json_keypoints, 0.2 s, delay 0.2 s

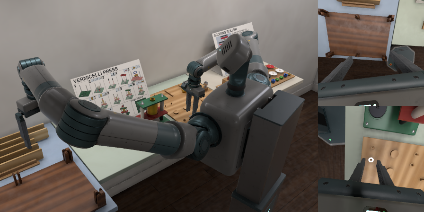R 423 -305 56, 0 0 -100, 98 -22 0, 39. L 501 519 341, 0 0 -100, 0 -100 0, 128. Base. Camera -373 969 1080, 52 -65 -56, -77 -64 3
{"right": {"points": [423.0, -304.9, 176.2, 394.6, -298.5, 56.2, 451.8, -311.3, 56.3]}, "left": {"points": [500.9, 519.4, 460.8, 500.8, 445.3, 340.9, 500.7, 593.3, 340.8]}, "base": [0.0, 0.0, 0.000]}

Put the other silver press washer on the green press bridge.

{"right": {"points": [423.4, -304.9, 150.0, 395.0, -298.5, 30.0, 452.1, -311.3, 30.1]}, "left": {"points": [500.9, 519.2, 460.8, 500.8, 445.2, 340.8, 500.7, 593.2, 340.8]}}
